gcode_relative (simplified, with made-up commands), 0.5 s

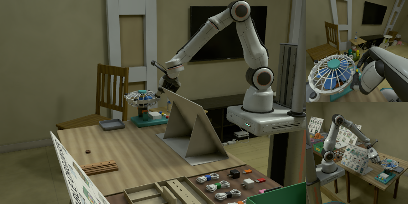R 509 -323 183, 34 -37 -86, -64 -76 8, 13, tips 25 42 155, 24 91 157, 9 62 105, -14 57 93, -31 56 84. Base. Camera 1097 1403 631, -29 -92 -26, -95 31 -1

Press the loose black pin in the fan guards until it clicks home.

G91 G1 X0.5 Y-3.2 Z8.4 A0.7 B0.4 C2.0 S13.3
M100 (little) 0.5 -0.9 0.5
